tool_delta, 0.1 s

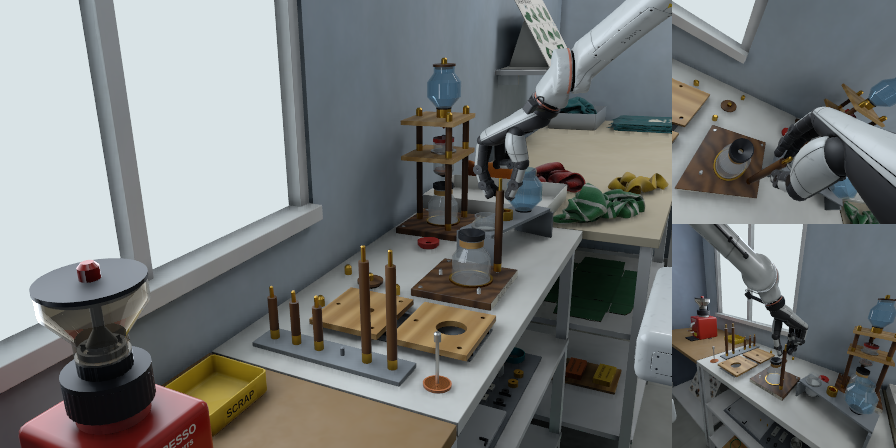R 345 379 1343, 1 100 0, -67 0 74, 22, tips 22 45 176, 34 89 178, 9 88 177, -14 58 93, -30 55 85. Base. Camera 593, -1 31 95, 100 5 0

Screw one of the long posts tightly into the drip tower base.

R499500501500500480499t500499500m500500500r500500500l500500499 B500500500
